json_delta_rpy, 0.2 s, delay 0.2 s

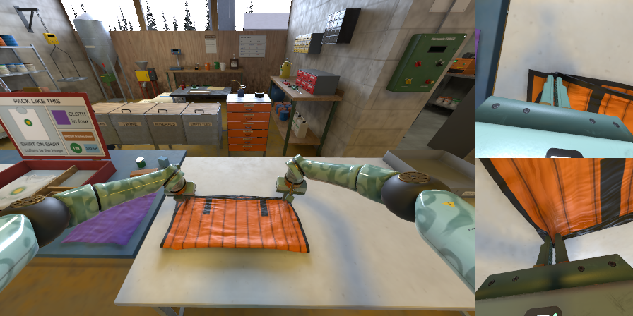R 635 -218 28, 18 -1 -98, 15 99 2, 7. L 643 225 30, 40 0 -92, 0 -100 0, 4. Base. Head 0 35. Camera 158 0 581, 82 0 -57, 0 -100 0

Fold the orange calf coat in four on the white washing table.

{"right": {"position": {"x": -0.2, "y": -0.1, "z": -0.3}, "rotation": {"roll": -0.2, "pitch": 0.0, "yaw": 0.0}, "grip": 0.23}, "left": {"position": {"x": -0.2, "y": -0.2, "z": -0.4}, "grip": 0.23}}
